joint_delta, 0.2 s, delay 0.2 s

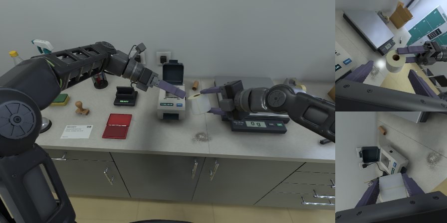R joints -68 -20 -55 126 -13 25 62, 518 -114 218, 61 52 -60, -48 -37 -80, 62. L joints -16 20 -13 91 46 73 115, 527 1 247, 1 -86 -51, -80 -31 51, 97. Torso joints 536. Camera 52 4 645, 69 4 -73, 6 -100 0

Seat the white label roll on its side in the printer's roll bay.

R406634421434527499410490 L487377468635434339495499
